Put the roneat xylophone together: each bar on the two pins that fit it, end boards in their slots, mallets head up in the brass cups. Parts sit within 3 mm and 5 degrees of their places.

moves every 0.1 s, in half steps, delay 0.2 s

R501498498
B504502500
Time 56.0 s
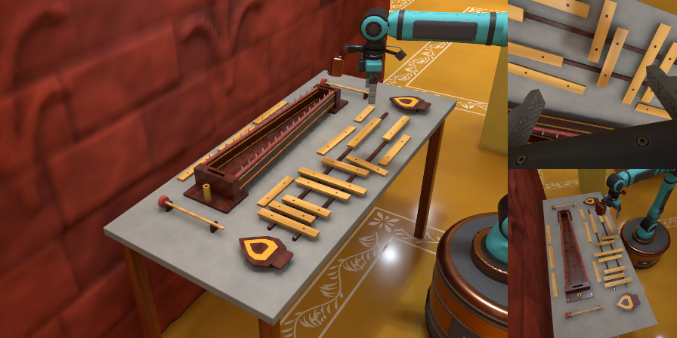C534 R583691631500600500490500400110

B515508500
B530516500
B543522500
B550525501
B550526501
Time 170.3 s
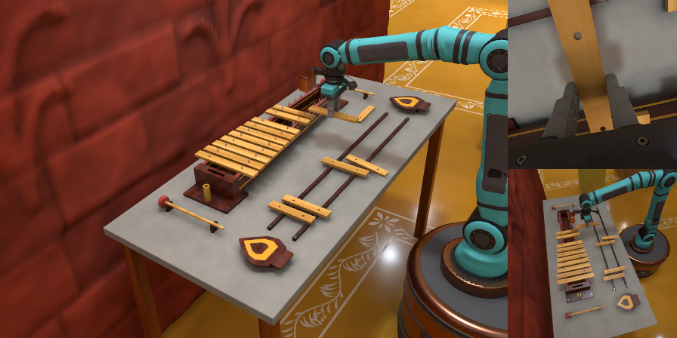C534 R556729670501600500441500419029

R368500518
R369502517500498503500
R378504516
R397506512
R430506508
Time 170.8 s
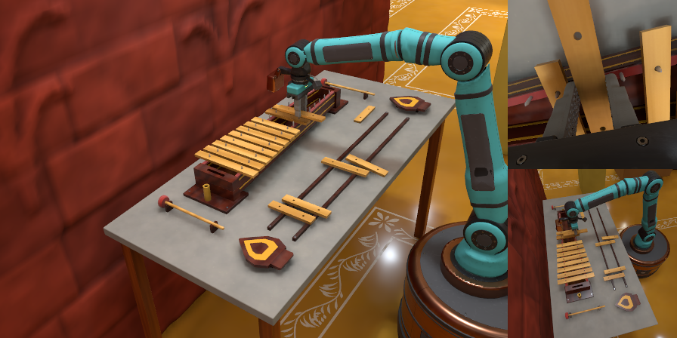C534 R527729675501600500441500419029

R465502504
hold
hold
hold
hold
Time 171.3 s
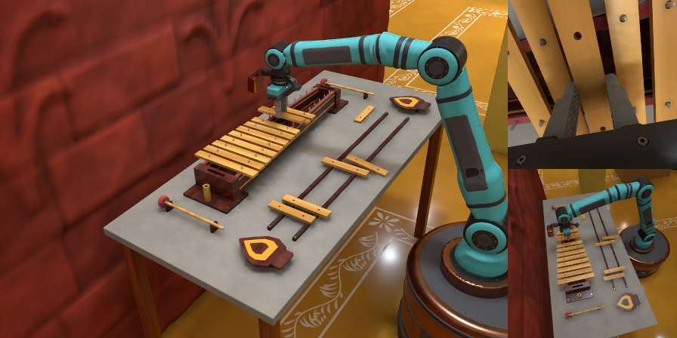C534 R512731677500600499442500419029

R500506497
R501516496
R501524496
R501526496
R501526498
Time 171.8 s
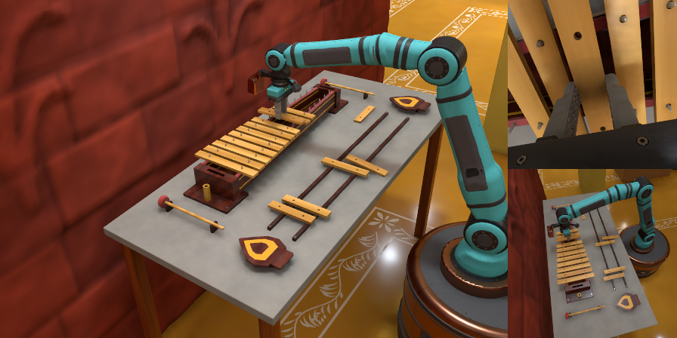C534 R511733677500600500442499419029

R501524498
R501516498
hold
hold
R501500498500500500510
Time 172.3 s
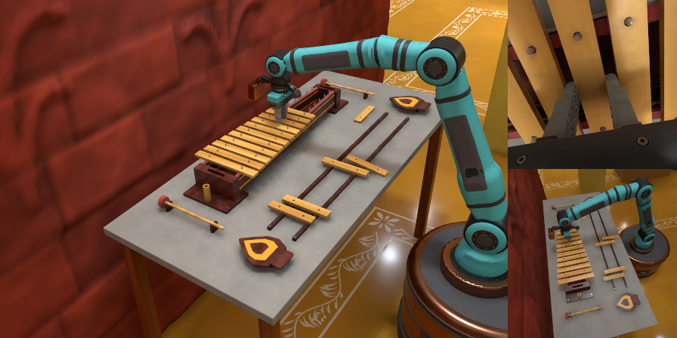C534 R511738676500600500442500419029

R501500498500500500504
R501496498
R505470494
R512442486
R536432465
R559446440
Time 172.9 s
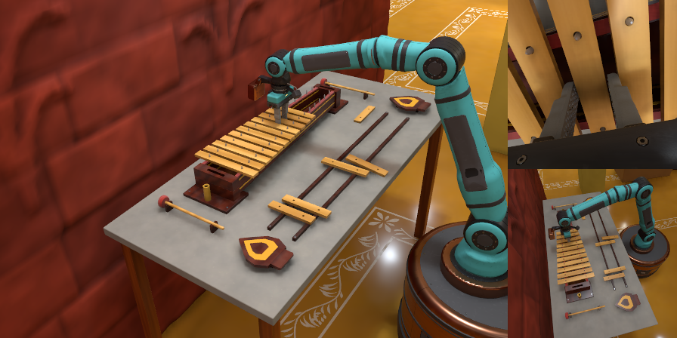C534 R511737676500600499442500419033

R583474419
R592496408500500500503
R595516405
R594526406
R594534406
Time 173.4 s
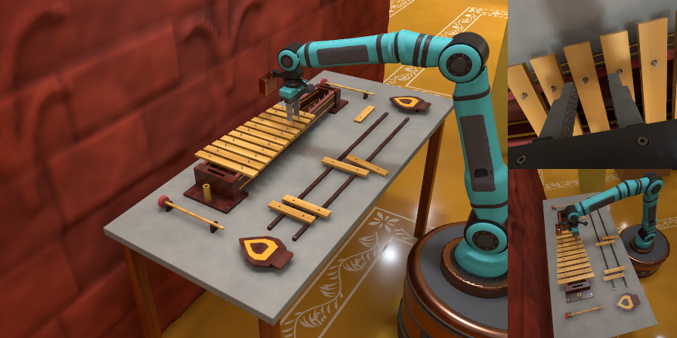C534 R524728664500600500442500419036

R594538406500500500504
R594538406
R594538406
R592540408
R590540411
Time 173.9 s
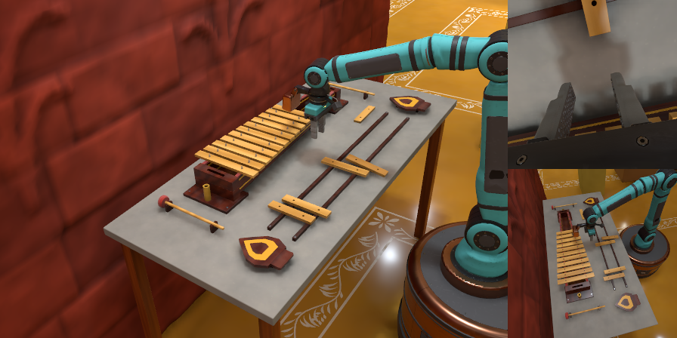C534 R545736644499600500442500419040

R580536419
R566528435
R542516460
hold
hold
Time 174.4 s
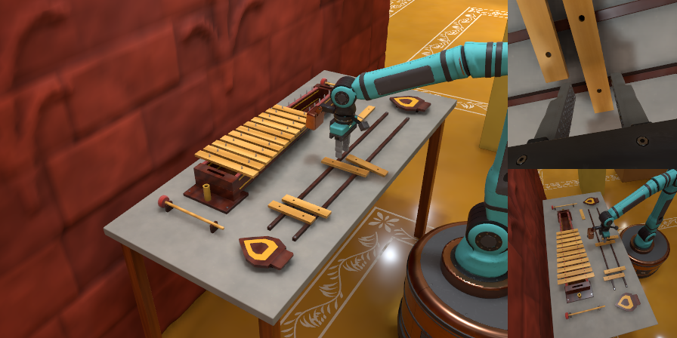C534 R563745625499600500442500419040

hold
R501498498
hold
R500512500
R497534503
R495552506501500498500
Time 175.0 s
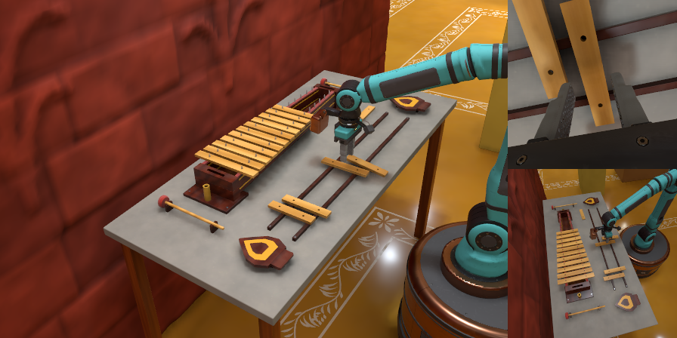C534 R565746623500600500442500419040

R496556505
R499544502
R501524498
hold
hold
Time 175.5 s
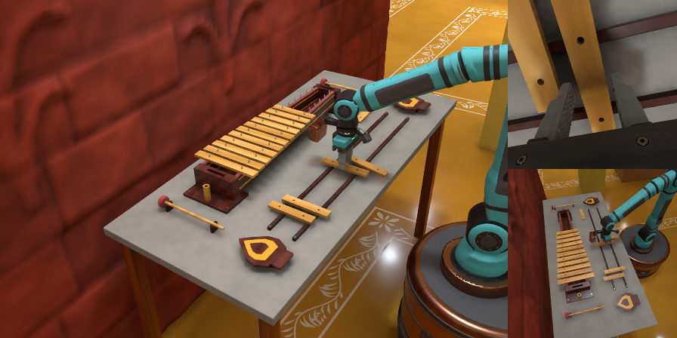C534 R564756624501600500442501419040

R501498498500500500460
hold
hold
hold
R502492501
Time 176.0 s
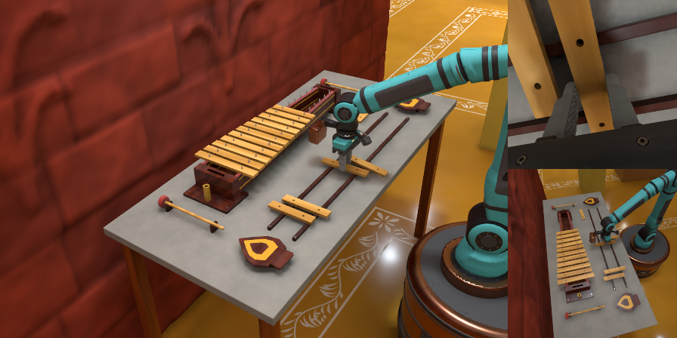C534 R564757624500600500442500419029

R500464503
R498430509
R489400528
R481392550
R468402578
R458420595
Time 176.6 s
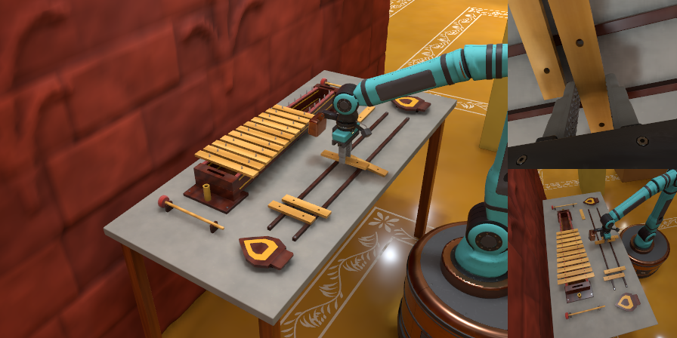C534 R564747625500600500442500419029

R452442611
R449460620
R448476624
R447484626
R447492623
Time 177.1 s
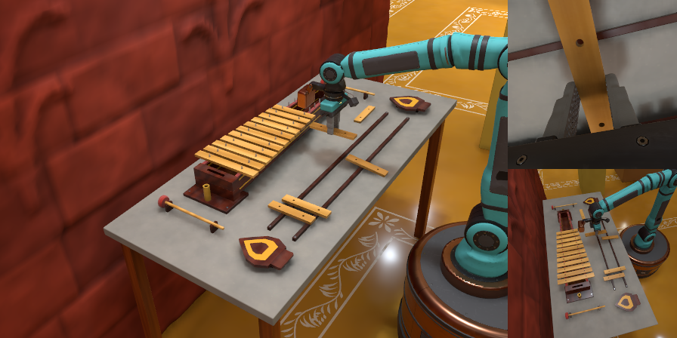C534 R554731646501600500442500419029

R447494623
R447498623502500501500
R447498626
R447500626
R448502622
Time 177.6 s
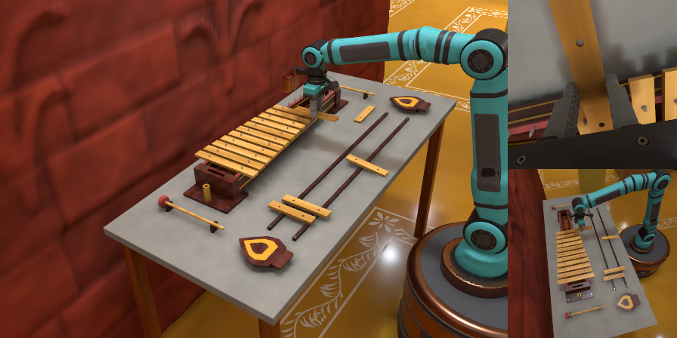C534 R542729674501600500442500419029

R454506606
R465508583
R480506548
R492500522
hold
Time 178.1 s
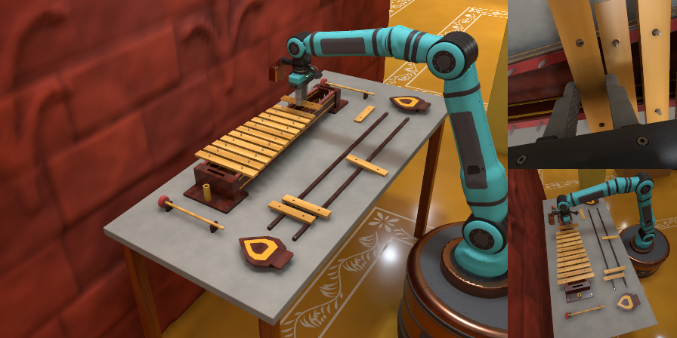C534 R531730699500600500442500419029

hold
hold
R500506497
R501516496
R501524496
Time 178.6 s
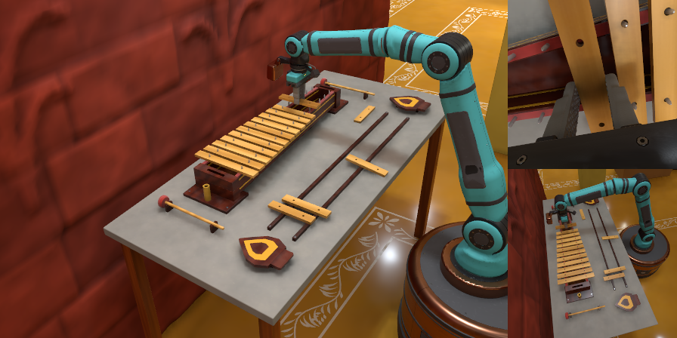C534 R530731702500600500442500419029

R503524497
R501524498
R501522498
R501516498
hold
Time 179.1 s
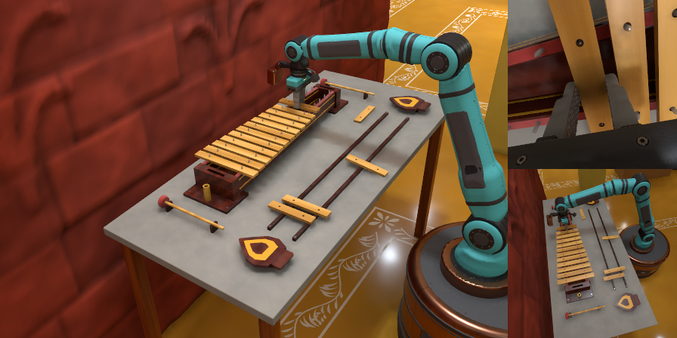C534 R530736702500600500442500419029

hold
R501500498500500500510
R501500498500500500505
R501498498
hold
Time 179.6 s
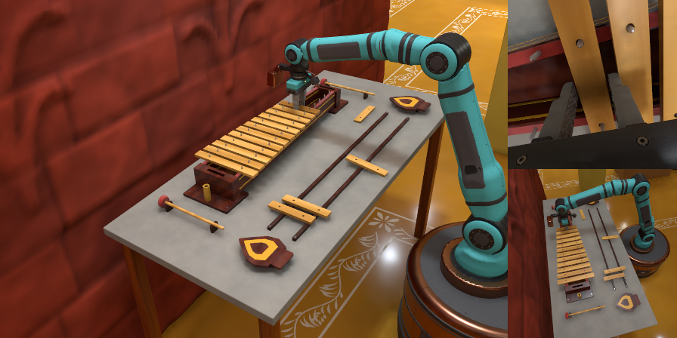C534 R530738702500600500442500419038

hold
hold
R501492496
R501466496
R500436487
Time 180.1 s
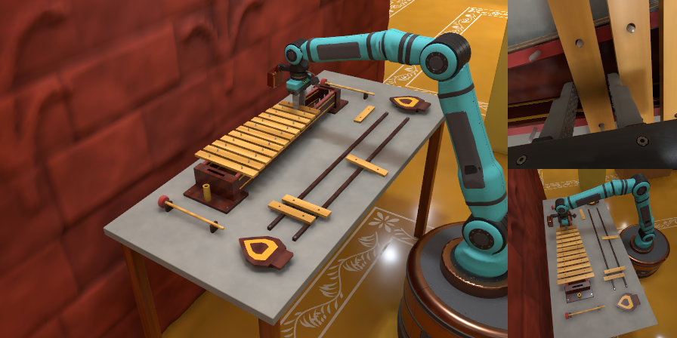C534 R530738702500600500442500419034

R501418462
R500422429
R499450397
R498480380500500500503
R499506370
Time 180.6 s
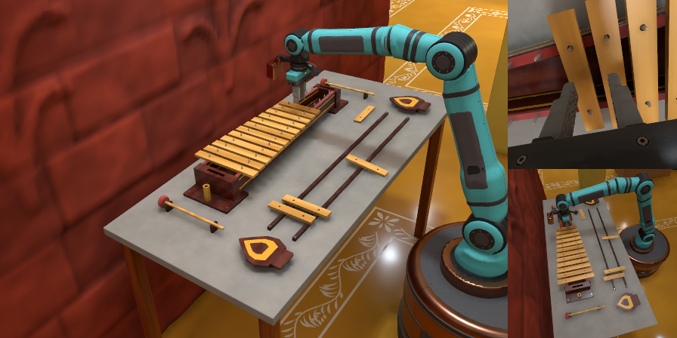C534 R530725695500600500442500419034

R498516367499500502505
R498522367
R498522367
R497522368
R498522367
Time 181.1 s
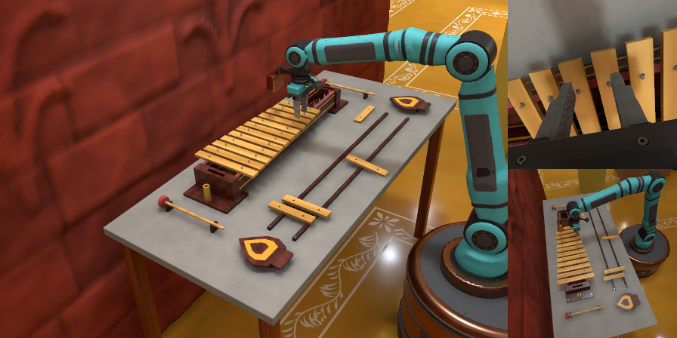C534 R529727666500600500442500419039

R498522367
R498522367
R497522368
R497522368
R497522368
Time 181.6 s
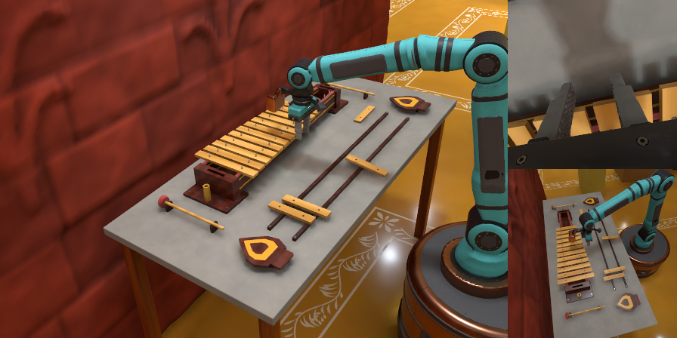C534 R528733638500600500442500419039

R498522367
R498522367
R497524368
R497522368
R497522368
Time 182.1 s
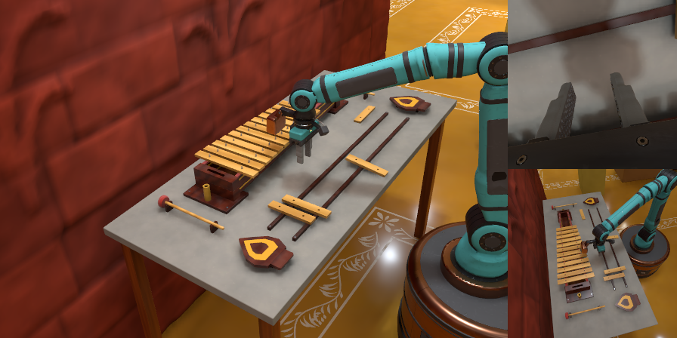C534 R528738609500600501442500419039

R497522368
R497522371
R499520388498500499500
R499516409
R499508446
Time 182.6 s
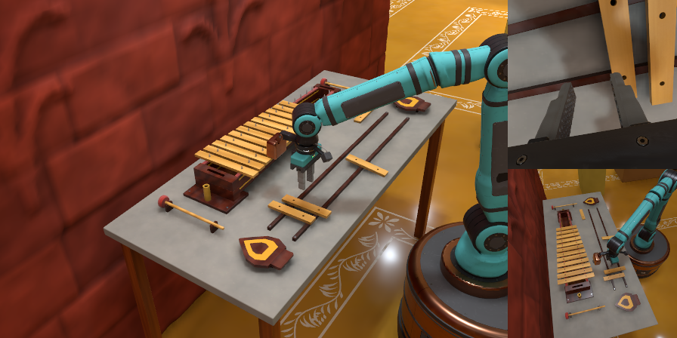C534 R527744580500600501442500419039

R500502476
hold
hold
hold
hold
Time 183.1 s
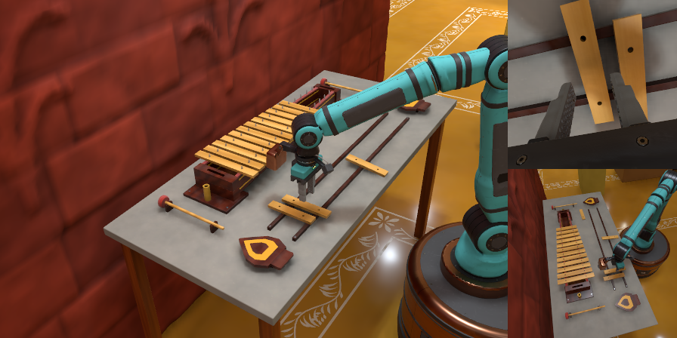C534 R527746571500600500442500419039

R502498501
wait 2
R502522504
R500546506
R499562504
R499554502
R502532501
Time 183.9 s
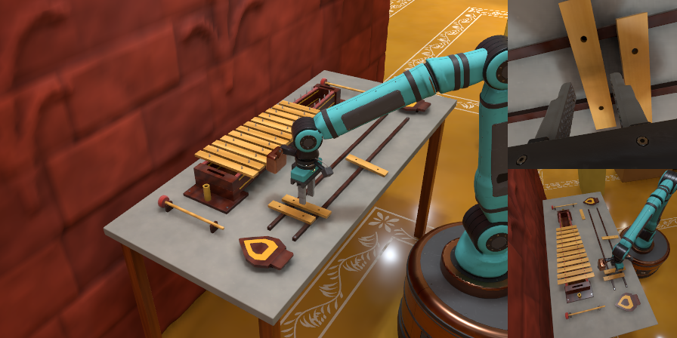C534 R527751571501600500442500419039

hold
R502500501
hold
R500498500499500502461
hold
hold
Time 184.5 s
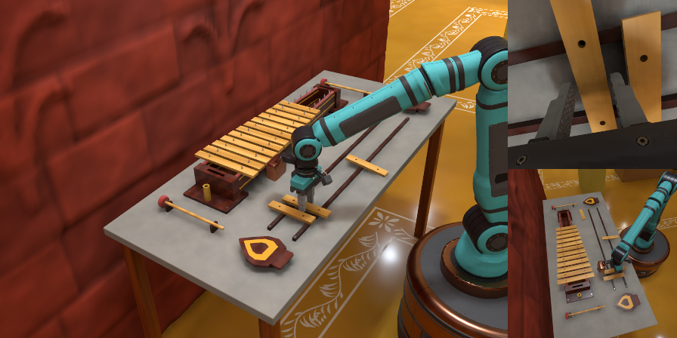C534 R526757572500600500442500419039

hold
R502480501
R502450504
R503418518
R506400542
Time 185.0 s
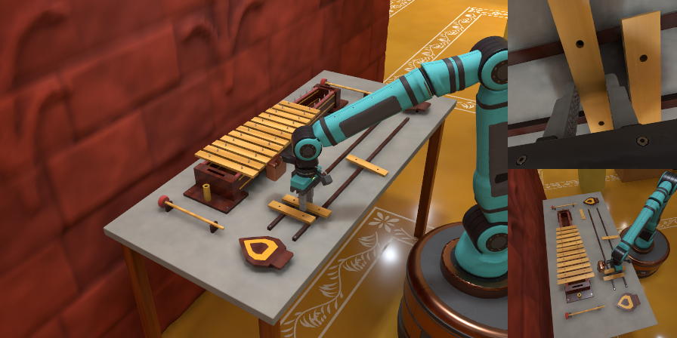C534 R526756572500600499442500419029

R507400569
R509412594
R508432610
R509450621
R511464625503500500500
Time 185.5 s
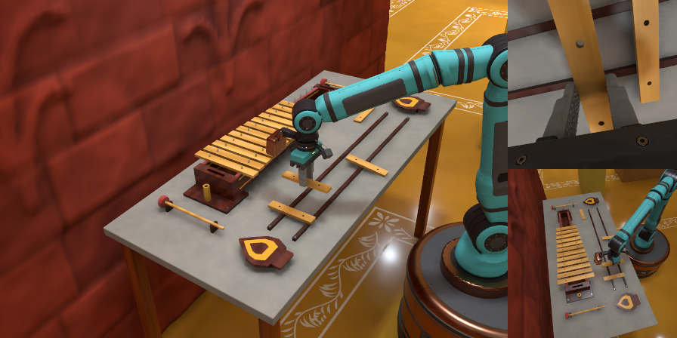C534 R527737582500600499442499419029

R513474630
R511484631
R511490631
R510494633
R511496631
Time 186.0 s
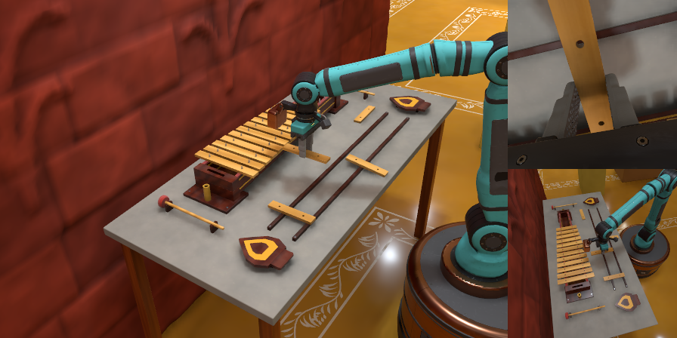C534 R529729609500600499442499419029

R511498631
R511498631
R511500631
R511500634
R511498631
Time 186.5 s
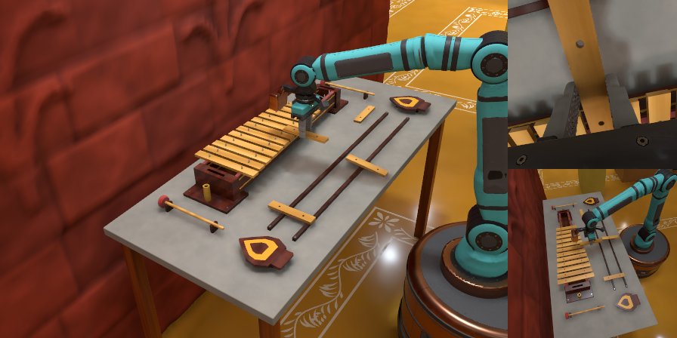C534 R531728638500600499442499419029

R511498631
R511498631
R511500631
R511500631
R511500631
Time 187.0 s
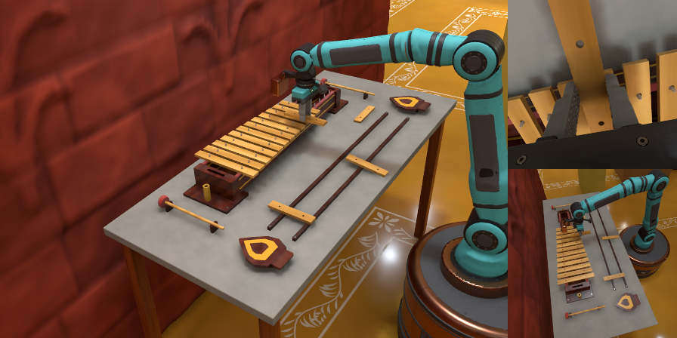C534 R533729667500600499442499419029

R511500631
R510502630
R510504617
R509506600
R508506567
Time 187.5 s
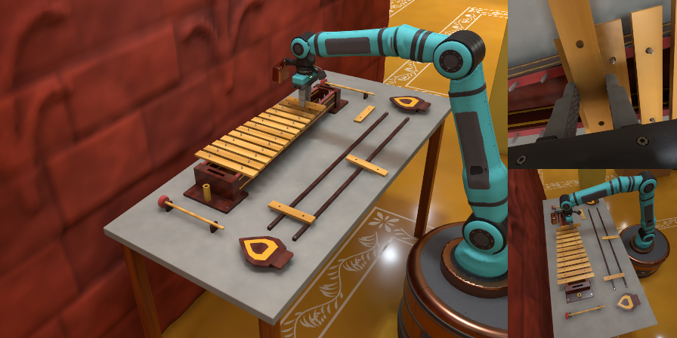C534 R535729697500600499442499419029

R504504535
hold
hold
hold
hold
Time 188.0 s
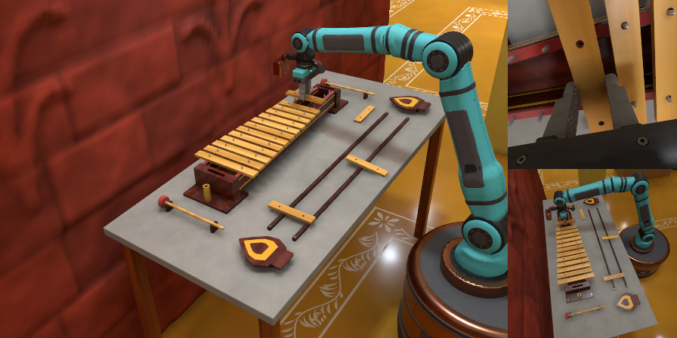C534 R536731711500600500442500419029

hold
R501496496
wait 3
R500506497
R500516497498500499500
R500524497
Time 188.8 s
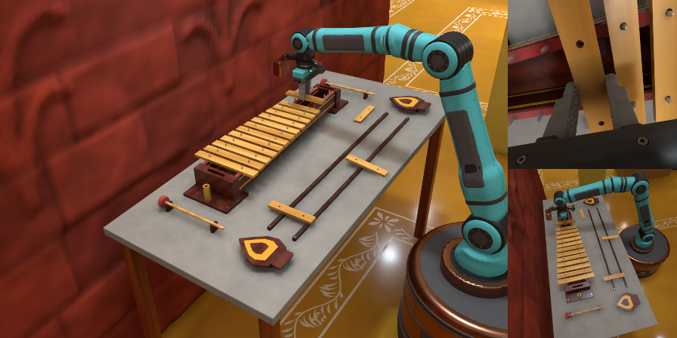C534 R536731711500600500442500419029

R501524498
R503524497
R503522497
R503516497
R501506498
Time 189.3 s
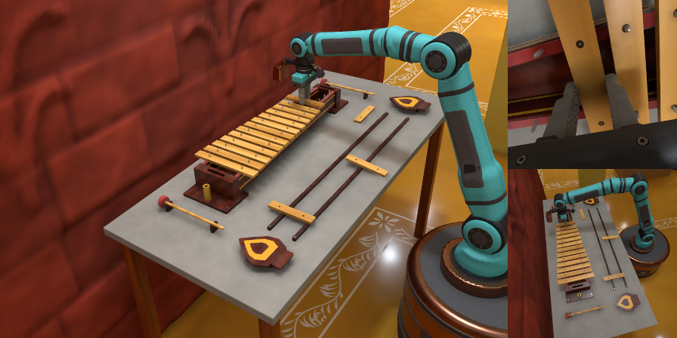C534 R536736711501600499442500419029

hold
hold
R501500498500500500510
R501500498500500500505
hold
hold
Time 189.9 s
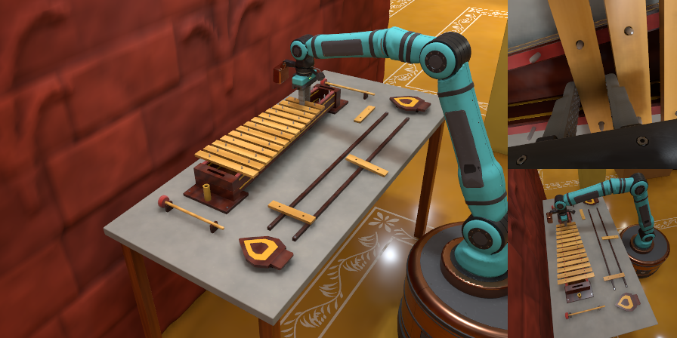C534 R536738711501600499442500419035

R503476497
R502446494
R498422475
R493416441
R487436407
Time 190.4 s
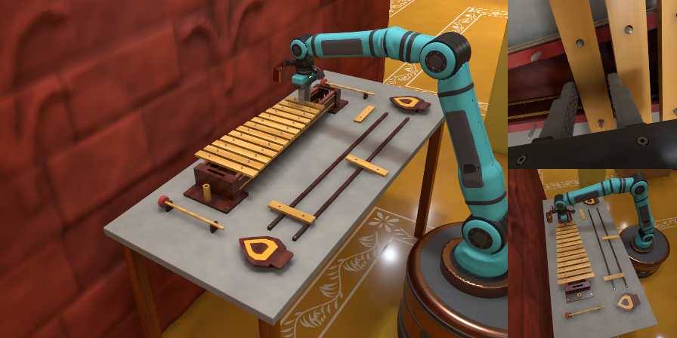C534 R536735710501600499442500419034

R484466383
R482494371500500500503
R481512365
R483518364
R483520364
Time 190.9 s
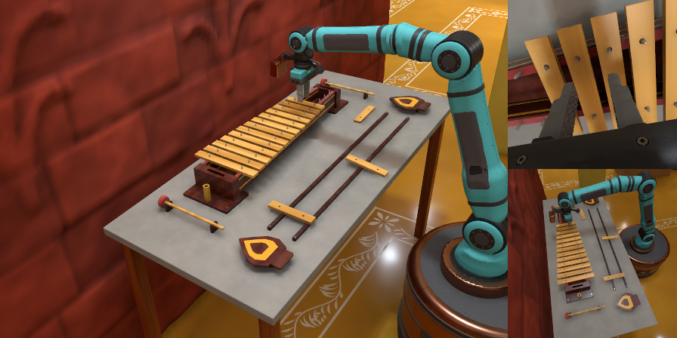C534 R533724692501600499442500419037

R481520365499500502503
R481520365
R481518365
R481518365
R483520364500500500500
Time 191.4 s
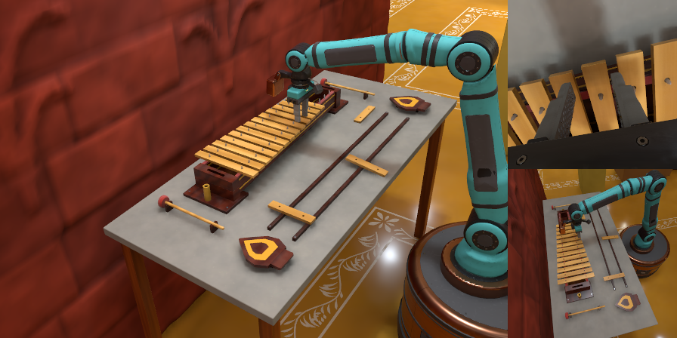C534 R529729662501600500442500419040

R481520365
R481520365
R481520365
R481520365
R483520364
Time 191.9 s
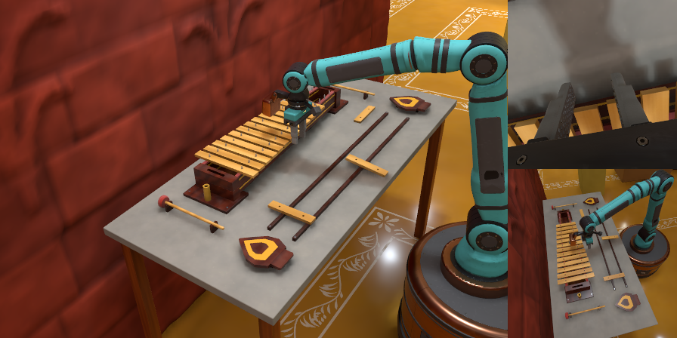C534 R524734633501600500442501419040

R481520365
R480520364
R480522364
R480522364
R481520365
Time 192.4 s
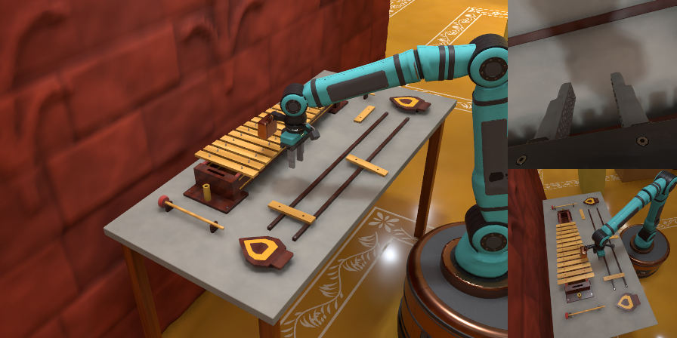C534 R520739603501600500442501419040

R480520367
R482520377
R485518395
R490512426
R494504461
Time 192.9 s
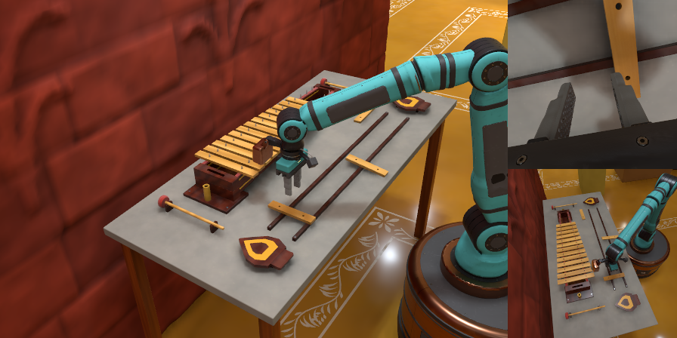C534 R516744574501600500442501419040

hold
hold
R502498501
hold
hold
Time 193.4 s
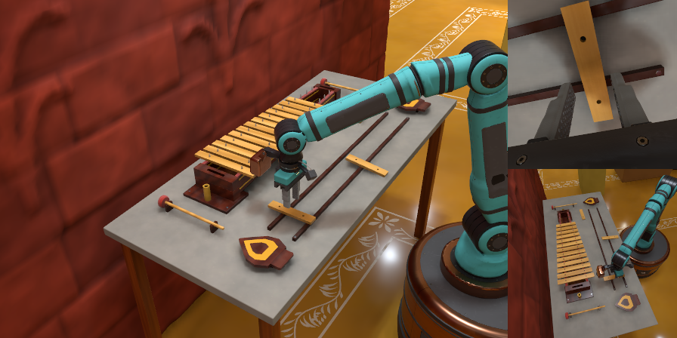C534 R515746564501600500442500419040

hold
R502498504
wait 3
R502520501502502501500
R502544501
R502558501
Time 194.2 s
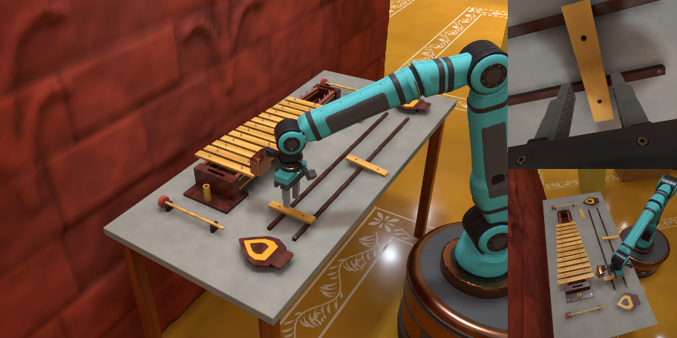C534 R515746564501600500442500419040

R502552501
R502530501
hold
hold
hold
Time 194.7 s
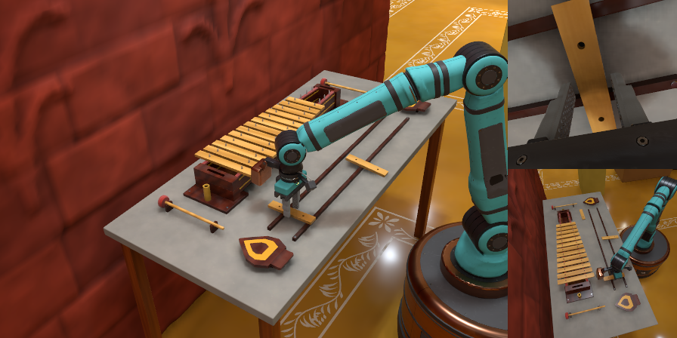C534 R514756564500600500441500419040

R502496501500500500460
hold
hold
hold
R502480501
R503448505
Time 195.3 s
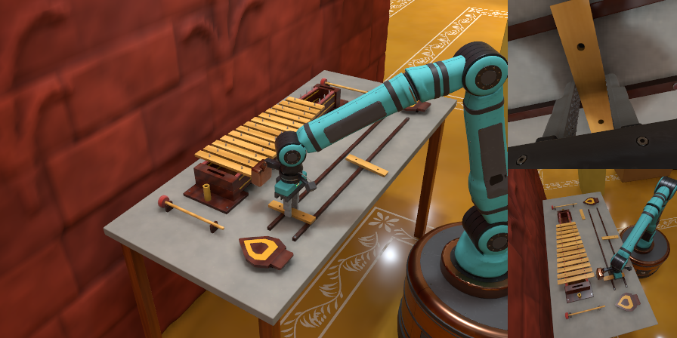C534 R514756565500600500441500419029

R506416521
R509396545
R514398573
R519414598
R523434615
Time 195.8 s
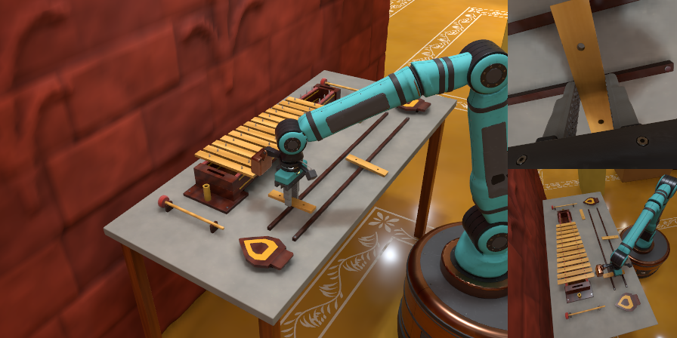C534 R515745568500600500441500419029

R525452624
R525466630
R526476633
R527484634
R527490634
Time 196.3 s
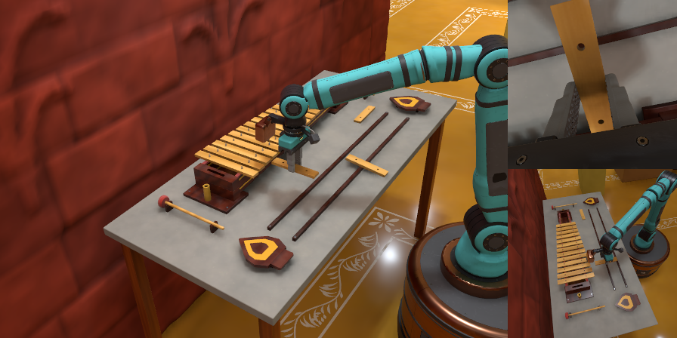C534 R519731592500600500441500419029

R527494634
R527498634
R526500636
R526498636
R524498634
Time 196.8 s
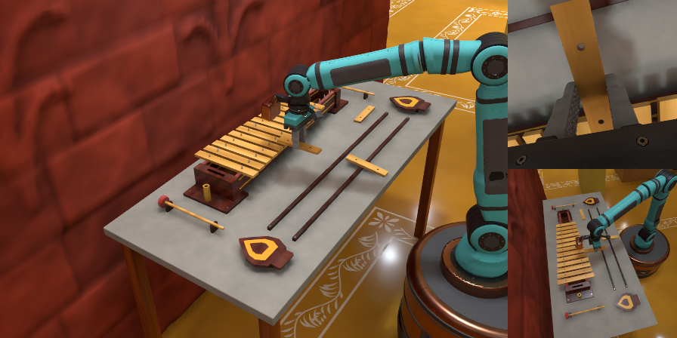C534 R525729621500600499441500419029

R526498633
R526500633
R527498634
R527498634
R527498634
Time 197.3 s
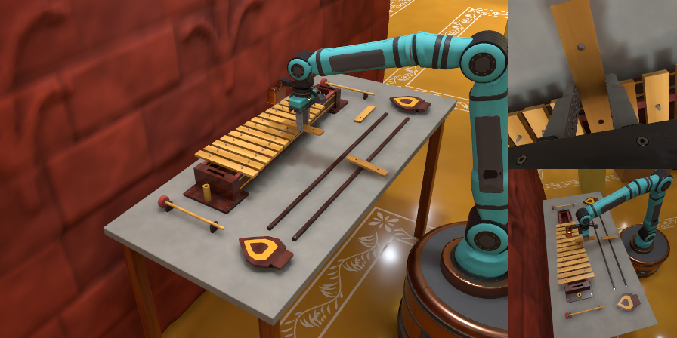C534 R530729651500600499441500419029

R524498634
R526498633
R526500633
R527500634
R527500634
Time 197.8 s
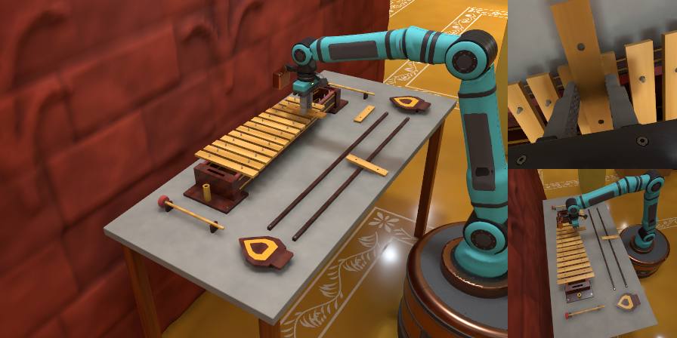C534 R535728681500600499441500419029

R526502633
R525504622
R519508604
R515508571
R508502536
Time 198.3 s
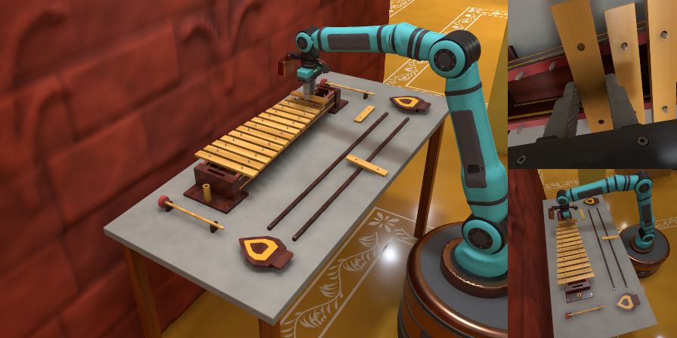C534 R541729710500600500441500419029

hold
R503496500500498500500
R501496498
hold
hold
